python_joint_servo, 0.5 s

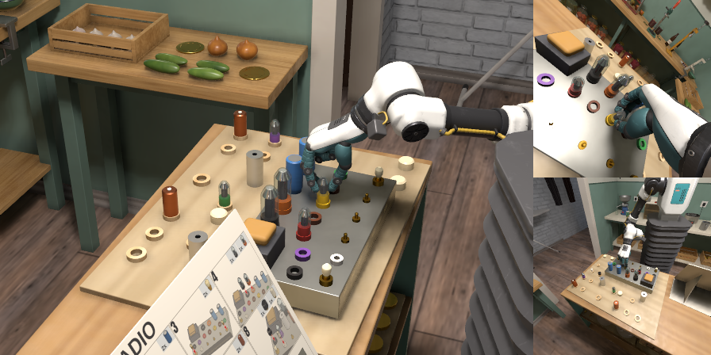R joints -19 24 125 4 -69 31, 354 -330 106, 4 0 -100, 96 -27 3, 10, tips 15 35 124, 25 62 126, 6 58 125, -10 43 56, -22 41 51. Torso joints 458. Base. Camera 483 873 882, -2 -85 -53, -100 2 0
arm.servo_j([-0.331, 0.425, 2.183, 0.075, -1.209, 0.544])
arm.gripper.move(0.010)
arm.move_thumb(0.015, 0.035, 0.124)
arm.move_index(0.025, 0.062, 0.126)
arm.move_middle(0.006, 0.058, 0.125)
arm.move_ring(-0.010, 0.043, 0.056)
arm.move_little(-0.022, 0.041, 0.051)
torso.move(0.458)
base.move(0.000, 0.000, 0.000)

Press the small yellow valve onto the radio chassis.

arm.servo_j([-0.329, 0.409, 2.148, 0.076, -1.188, 0.532])
arm.gripper.move(0.000)
arm.move_thumb(0.019, 0.063, 0.112)
arm.move_index(0.021, 0.045, 0.120)
arm.move_middle(0.005, 0.047, 0.119)
arm.move_little(-0.021, 0.041, 0.051)
